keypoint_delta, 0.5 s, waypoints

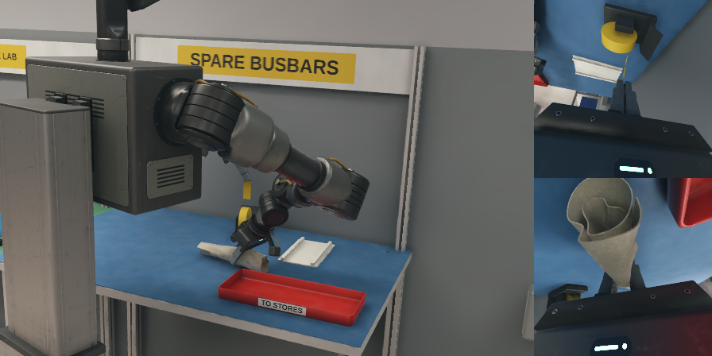R -61 610 1554, -46 82 34, -60 0 -80, 18. L -45 437 1806, 50 87 -7, 23 -6 97, 1. Base. Camera 1514, 1 23 97, 100 -4 0

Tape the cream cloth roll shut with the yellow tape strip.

R500499500496501495503500504 L467503388508496492497500487 B500500500
